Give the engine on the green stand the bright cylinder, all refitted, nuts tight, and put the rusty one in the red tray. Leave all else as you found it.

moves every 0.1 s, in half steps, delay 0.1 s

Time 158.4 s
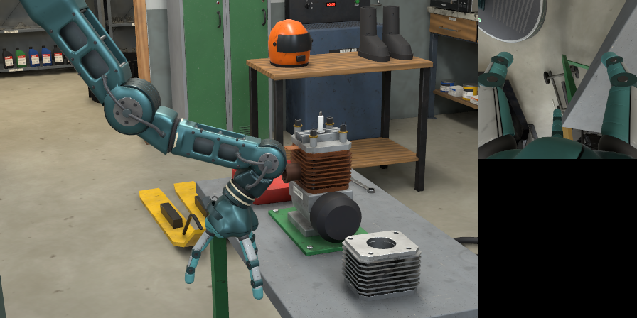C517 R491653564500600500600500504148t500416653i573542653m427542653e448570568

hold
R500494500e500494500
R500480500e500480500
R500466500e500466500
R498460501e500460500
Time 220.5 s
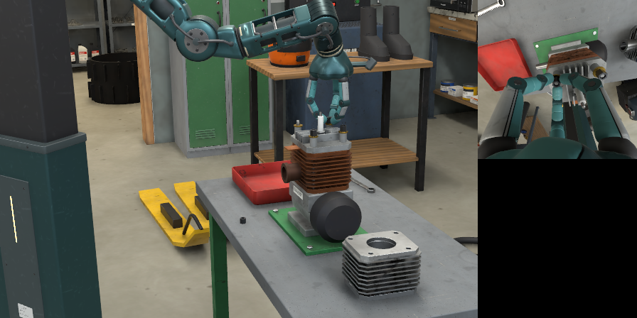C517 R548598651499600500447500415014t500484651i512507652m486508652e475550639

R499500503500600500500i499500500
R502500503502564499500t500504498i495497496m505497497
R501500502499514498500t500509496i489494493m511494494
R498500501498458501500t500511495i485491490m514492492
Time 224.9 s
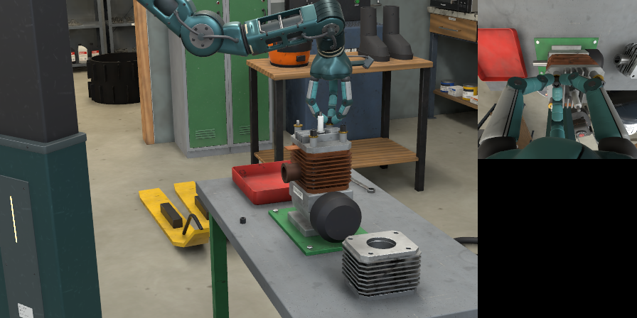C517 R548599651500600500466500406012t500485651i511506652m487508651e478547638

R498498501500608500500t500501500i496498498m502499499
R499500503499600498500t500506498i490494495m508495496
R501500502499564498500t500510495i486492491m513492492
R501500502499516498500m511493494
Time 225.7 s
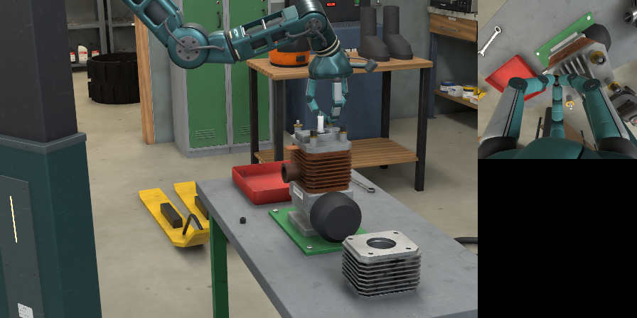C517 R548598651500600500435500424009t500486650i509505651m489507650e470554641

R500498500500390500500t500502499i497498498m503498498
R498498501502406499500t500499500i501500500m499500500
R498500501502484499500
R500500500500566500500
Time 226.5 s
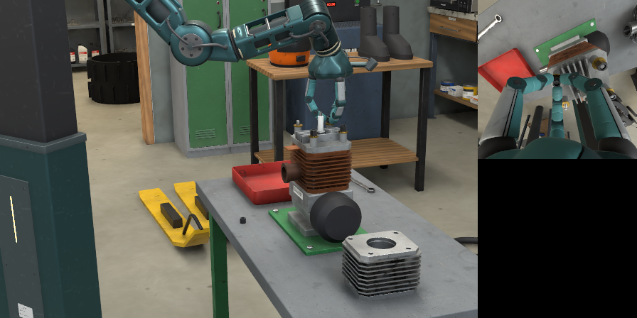C517 R548598651500600500431500428015t500483652i512507652m486508651e472552640

R503500501499564498500t500510496i485492492m513493493
R501498502499516498500t500508496
R501498502500458500500
R501498502500412500500t500505498i490494494m508495496
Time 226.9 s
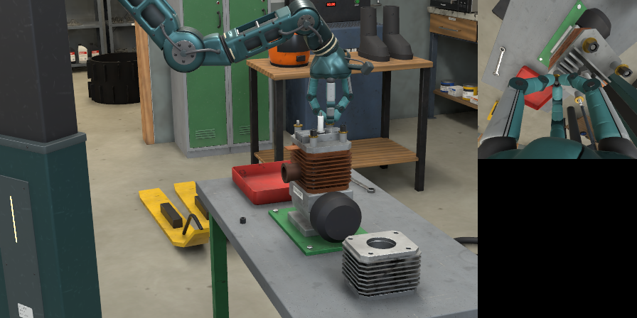C517 R547598651500600500412500453009t500486651i510506651m489507650e467556643

R501498502500394500500t500503499i491495495m507496497
R501498502500392500500i493496496m506497497
R500500500500392500500t500501499i497499499m502499499
R500500500502406499500t500500499i501500500m500500499
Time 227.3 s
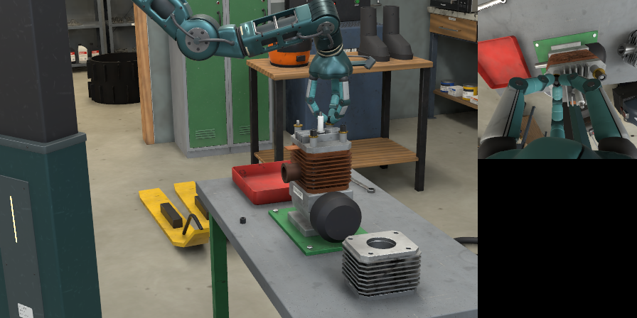C517 R548598651500600500471499404010t500486651i510506651m488507651e476549639

R500498500502482499500t500499500m499500500
R500500500500564500500
R497500499500602500500
R497498502500608500500t500499502i499500501m497502502
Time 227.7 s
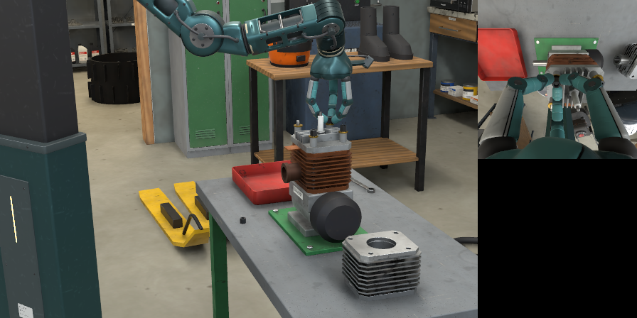C517 R548598651500600500466500406012t500485651i511506651m487508651e478547638

R498500501500608500500t500498501i501500500m498501501
R501500502500602500500t500503499i494497497m504497498
R501500502499564498500t500508496i488493493m511494494
R501500502499514498500t500510495i486492492m513492493
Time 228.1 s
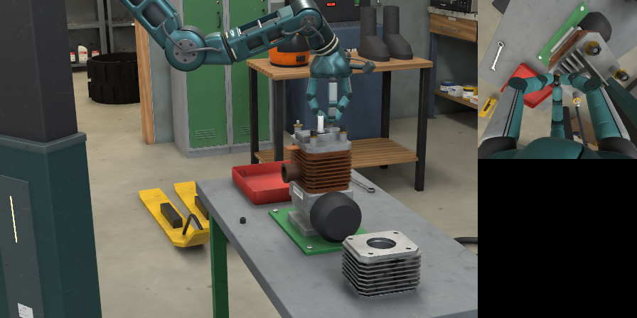C517 R548598651500600501411500455012t500485651i511506652m487507651e468556642

R501500502500458500500
R500498500500414500500
R500498500500394500500
R500500500500390500500t500505498i491495495m508495496
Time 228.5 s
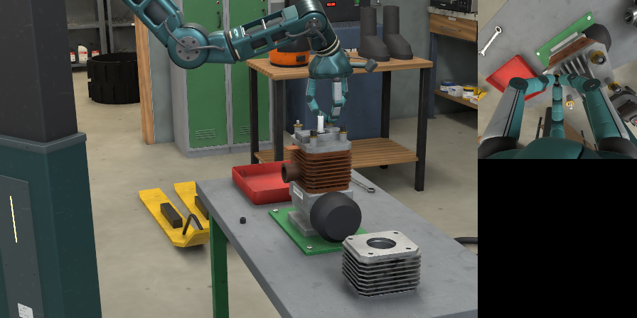C517 R548598651500600500435500424009t500487650i510506651m489507650e470554641

R500500500500390500500t500502499i497498498m503498498
R500498500502408499500t500499500i501500500m499500500
R500500500502484499500t500499500i501501500
R500500500500564500500t500499500m499500500
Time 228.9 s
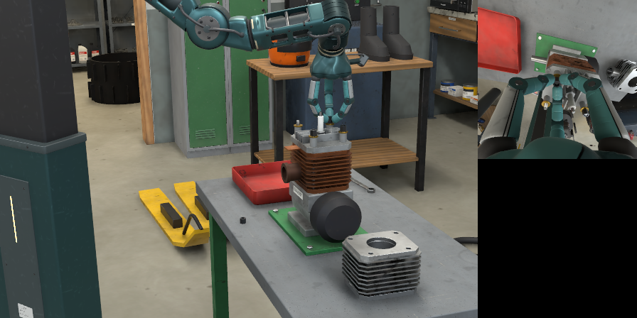C517 R548598651500600500498500400012t500486651i511506652m487507651e481543638

R497500499498602501500
R498498501500610500500t500497502i499500501m497502502
R498500501500610500500t500498501i501500500m498501501
R499500503500600500500t500503499i495497497m504498498
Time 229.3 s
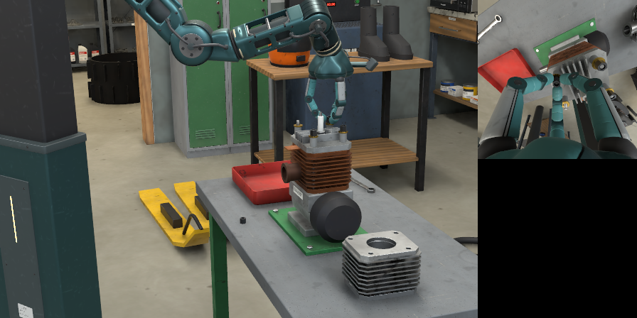C517 R548598651500600500431500428015t500483652i512507652m485508652e472552640

R501500502499560498500t500508496i489494493m511494494
R501500502499522498500t500511495i486492492m514492493
hold
Rt500506497i489494494m510494495
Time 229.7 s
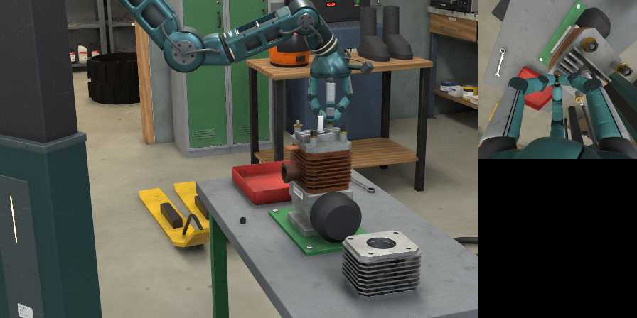C517 R548598651500600500409500459008t500487650i510506651m489507650e467556643

R501498502500492500500t500503499i492495496m507496497
R501498502500454500500
R500500500500414500500t500504498i491495495m508496496
R500500500500394500500t500506497i489494494m509495495
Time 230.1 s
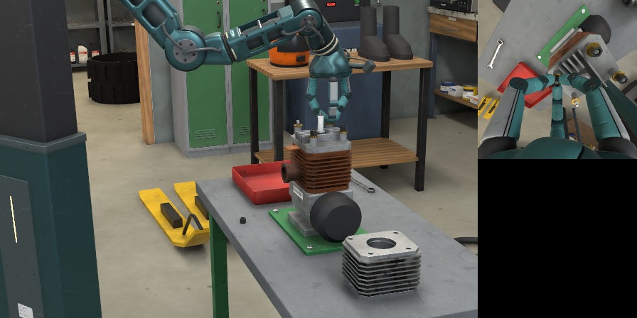C517 R547598651500600500421500438009t500486651i510506651m489507651e468555642

R500500500500392500500t500505498i491495495m507496496
R500500500501390502500t500502500i497498499m502499499
R500500500503406501500t500499500i501500500m499500500
R500500500502482499500t500498500i501501500m499501500
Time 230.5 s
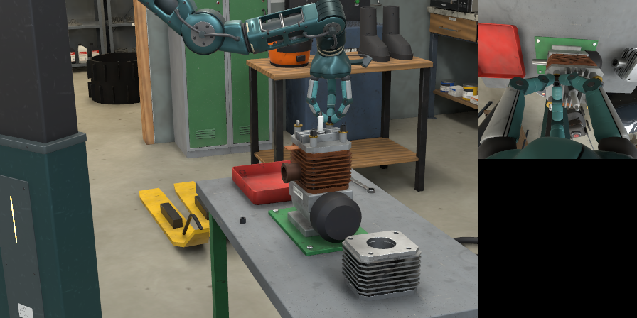C517 R548598651500600500490500400010t500486651i510506652m488507651e479546638

R500500500500566500500i501501500m499501500
R498500501498604501500
R498498501500608500500t500501501i499499501m498501501
R498500501499608498500t500503501i501501501m498501501
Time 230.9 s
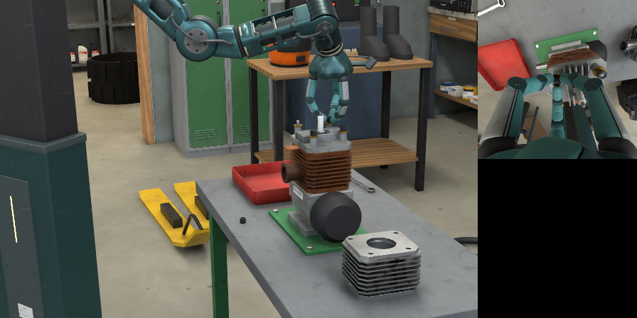C517 R548598651499600500447500415014t500484651i512507652m486508651e475550639

R501500502499600498500t500500499i498499499m501500500
R501500502502564499500t500504497i493496495m507496496
R501500502500516500500t500509495i486492492m514492493
R498500501498458501500t500510496i485491492m514492493
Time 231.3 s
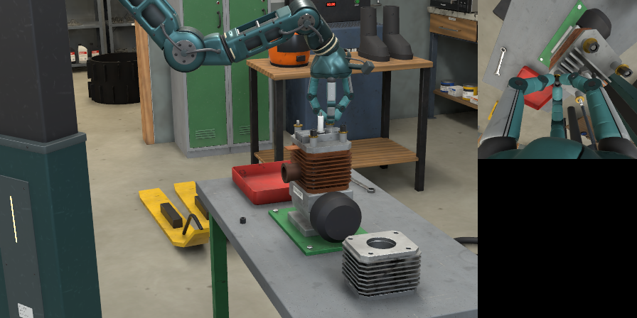C517 R548598651500600501409500458010t500487650i511506651m488507651e468556643

R500498500500412500500t500505498i490494495m509495496
R500498500500394500500i489494494
R500500500500390500500t500505498i491495495m507496496
R500500500502392499500t500502500i497498499m503498499
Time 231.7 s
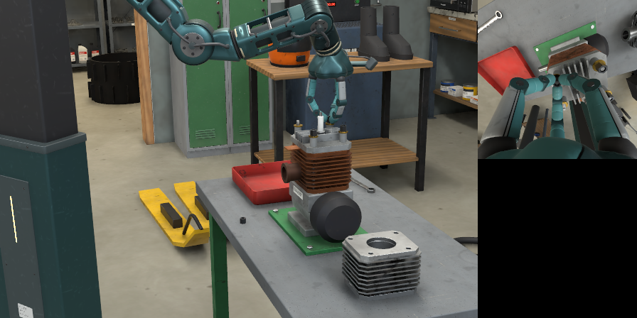C517 R548598651500600499452499412009t500487651i510506652m488507651e473552640

R500498500503406501500t500499500i501500500m500500499
R499500498501484502500m499500500
R499500498500566500500t500498499i501501499m499501499
R497500499499602498500
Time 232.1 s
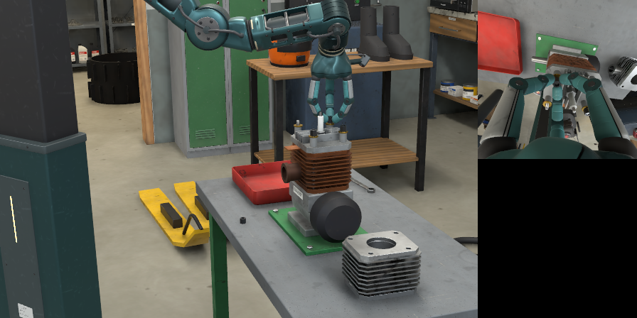C517 R548598651499600500485500401012t500485651i511506652m487507651e481544638

R498498501500608500500t500497501i498499500m500500501
R500500500500608500500t500497502i501501501
R501500502500602500500m501499502
R502500503499564498500m503498500
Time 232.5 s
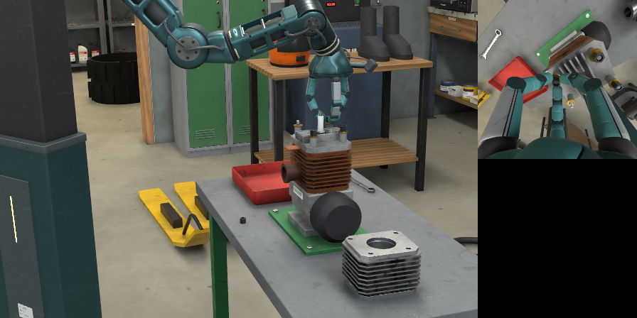C517 R547598651499600500418500442015t500482652i512507652m486508652e470554641

R502500503499514498500t500499500m504498500
R498500501500458500500t500502499i499499499m502499499
R499500498500414500500t500506497i493496496m507496496
R501500497500394500500t500510496i487493493m512493493
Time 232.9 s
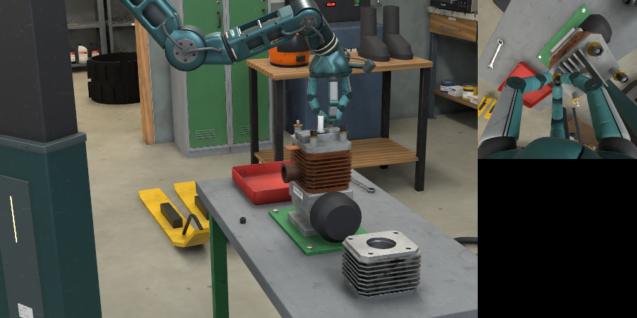C517 R547598652500600500421500439014t500482652i513507652m488507652e468555642

R502500499500390500500t500510496i486492492m514492492
R503498501501390502500t500506498i491495495m509495495
R503498501503406501500t500499500i500500499m501500498
R503498501502482499500t500496501i505503501m495503500
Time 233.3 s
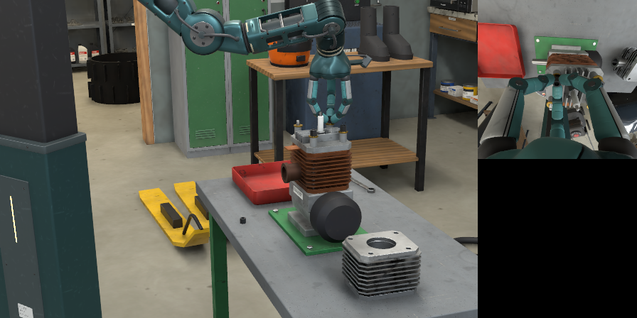C517 R548598651500600499489499401009t500486651i510506651m489506652e479546638

R500498500500564500500t500496502i506503502m495503501
R497500499501602502500i505503502m496502501
R497498502500608500500t500501501i499499501m501499501
R497500502500608500500t500505500i495497500m504498500
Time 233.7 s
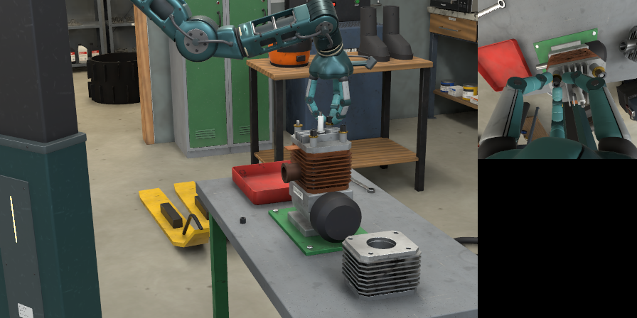C517 R548598651500600500447500415020t500482653i516509653m484509652e475550639

R499500503502600499500t500506500m505497500
R501500502500562500500t500506500i495497500m505497500
R501500502500514500500t500500499i495497500m501500500
R500500500500458500500t500504498i495497497m505497497
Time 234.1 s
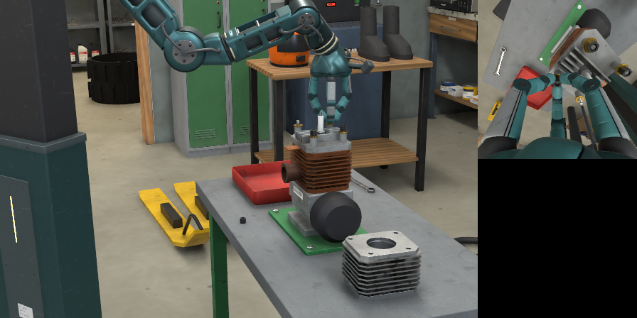C517 R548598651500600500409500458011t500487653i511507654m488507654e468556643

R499502498500414500500t500508496i489494493m511494494
R500502500500394500500t500512494i485492490m515492491
R500500500500390500500t500509495i489494493m511494493
R500500500500390500500t500503499i497498498m503498498
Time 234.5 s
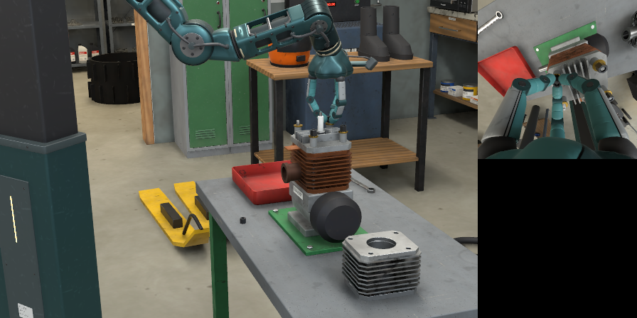C517 R548598651500600500452500412008t500488652i510506652m489506652e473552640

R500498500501406502500t500499501i501501501m499501501
R500498500501484502500t500498501i502501501m498501501
R499500498500564500500t500497500i502501500m498501500
R497500499500602500500t500497500i502501500m498501500
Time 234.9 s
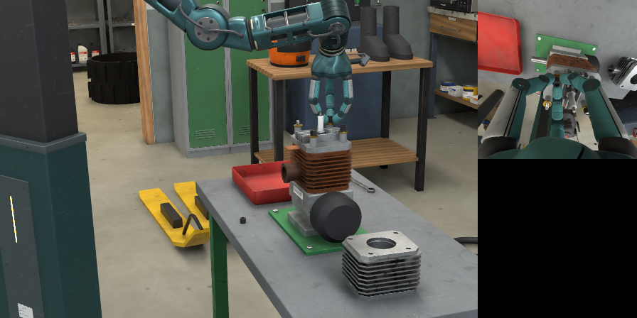C517 R548598651500600500485500401013t500485653i512507653m487508653e481544638

R498498501502608499500t500502499i496497499m504498499
R498500501500608500500t500502499i494497499m505497499
R499500503500600500500m503498499
R502500503499564498500t500505498i496498497m504498497
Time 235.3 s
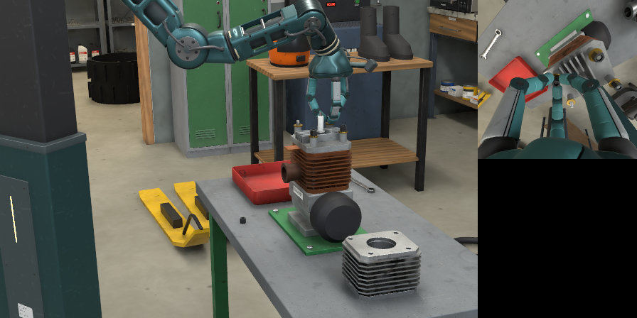C517 R547598651499600500418500442011t500484653i510506653m488507653e470554641

R502500503499516498500t500509496i491495494m510494494
R501500502500458500500t500512494i485491490m515491491
R500500500500412500500i484491490m515491491
R500500500500394500500
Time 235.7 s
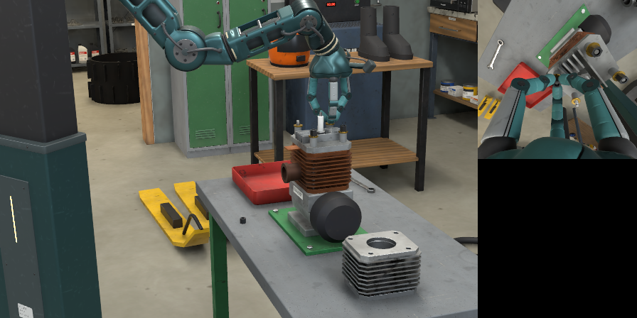C517 R548598651500600500421500439008t500487652i510506652m489507652e468556642

R500498500500390500500t500508496i489494493m511494494
R500498500500390500500t500503499i496498498m504498498
R500498500501406502500t500499500i501500500m499500500
R500498500501484502500t500499500i501501500m499501500
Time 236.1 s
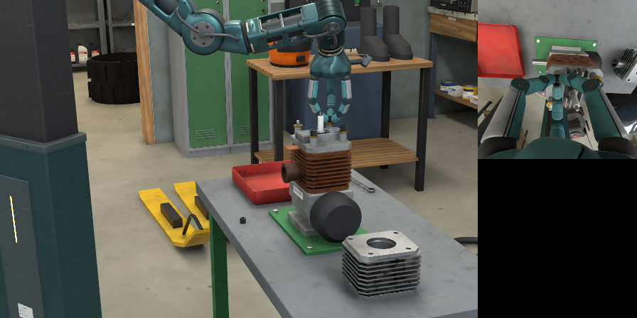C517 R548598651500600500490500400009t500487652i510506653m488507652e479546638

R499500498500566500500t500498500i501501500m499501500
R497500499499602498500t500498500i502501500m499501500
R498498501500608500500t500500501i497498500m500500501
R498500501500608500500i495497500m501500500
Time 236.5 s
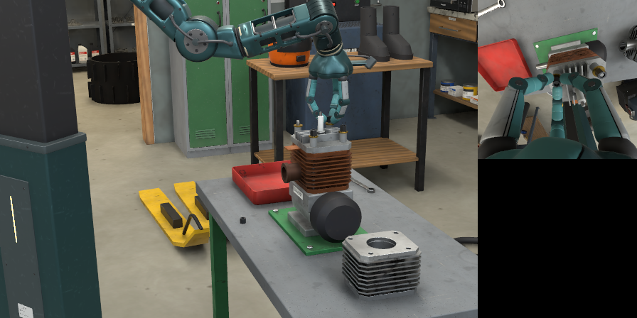C517 R548598651500600500447500415014t500484652i512507653m486508653e475550639

R501502502501600497500t500501500
R502500503501562497500t500505498i495497497m506497497
Rt500509496i490494493m511493494
R499500503t500511494i485491489m516491491
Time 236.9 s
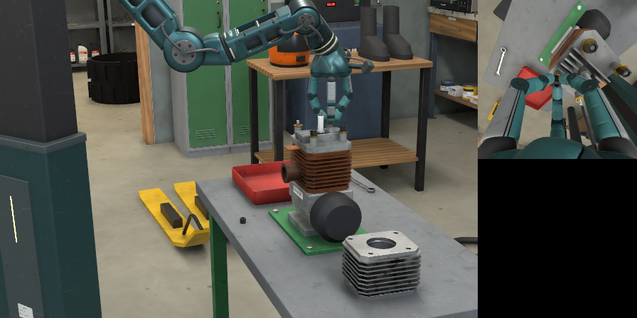C517 R548598651501600501409501458010t500487652i510506653m487507653e467556643

hold
R499500503500492500500t500506497i490494493m510494494
R498498501498456501500m511494494
R498498501498414501500t500507496i488493492m512493493
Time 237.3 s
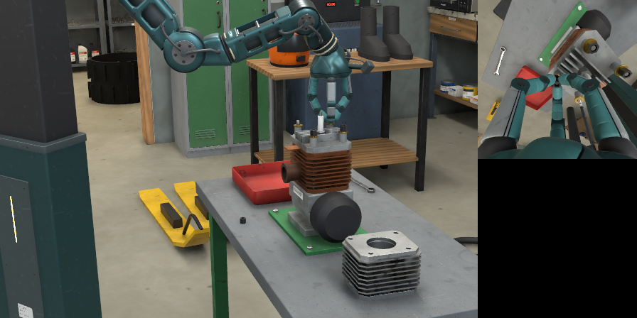C517 R548598651501600500412501452008t500488651i510506652m488507652e467556643

R500500500501396502500t500509495i486492491m513493492
R500498500501392502500t500507496i489494493m510494494
R500498500502390499500t500502499i496498498m504498498
R498498501502406499500t500499500i501500500m499500500
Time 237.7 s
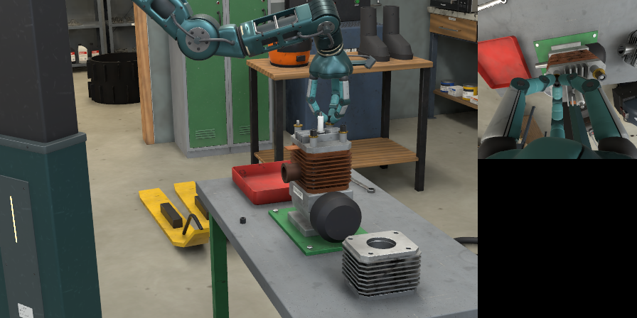C517 R548598651500600500472499404008t500487651i510506652m488507652e476549639

R498498501500484500500t500498500i501501500m499501500
R499500498500564500500t500498500i501501500m498501500
R499500498500602500500t500497501i502501500m498501500
R498498501500610500500i497499500m499500500
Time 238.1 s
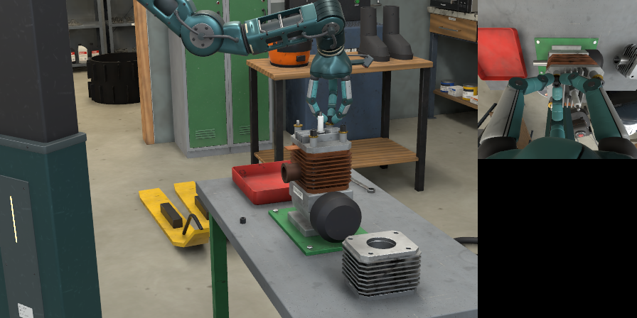C517 R548598651500600500466500406013t500484652i512507653m486508652e478547638

R498500501500608500500i495497500
R499500503500600500500
R501500502499564498500t500504499i495497497m505497498
R501500502499516498500t500508497i490494493m510494495
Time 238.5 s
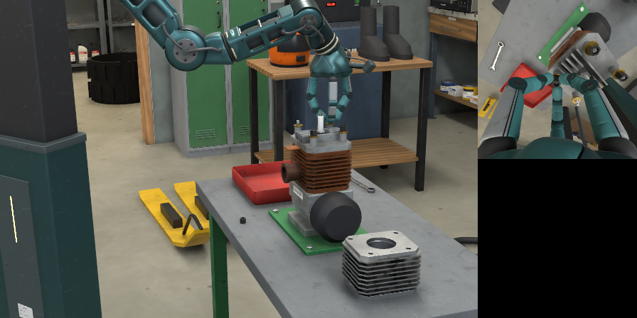C517 R548598651500600500411500455014t500483652i510506654m486508652e469555642

R499500503500458500500t500511494i486492489m514492492
R499500503500412500500t500509495
R500498500500394500500t500507497i488493492m510494494
R500498500500390500500t500505497i490494494m508495495
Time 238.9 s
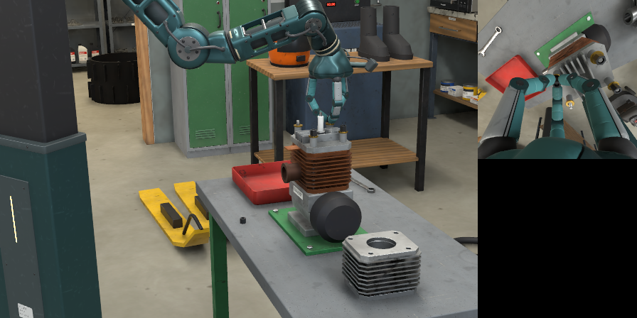C517 R548598651500600500435500424008t500487651i509505652m489507651e470554641

R500498500500392500500t500502499i497498498m503498499
R498498501502406499500t500499500i501500500m499500500
R498498501502482499500t500499500
R500498500500564500500t500498500i501501500m498501500
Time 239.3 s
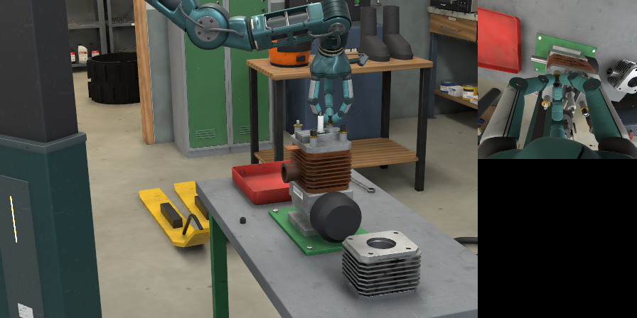C517 R548598651501600500499500400011t500486651i511506652m487507651e481544638

R499500498498602501500
R498500501500610500500t500497501i498499500m498501501
R498500501500610500500i496498500m498501501
R499500503500600500500t500498501i499500500
